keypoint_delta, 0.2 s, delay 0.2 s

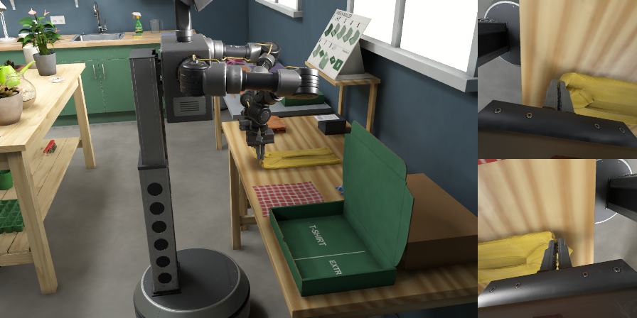R 73 773 1744, 3 99 14, -99 5 -15, 6. L 48 775 1894, 7 99 -13, 99 -5 15, 4. Base. Camera 1658, -1 41 91, 100 2 0

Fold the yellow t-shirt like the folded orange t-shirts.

R537465506501501500492501499 L538465506492500499501499500 B500500500
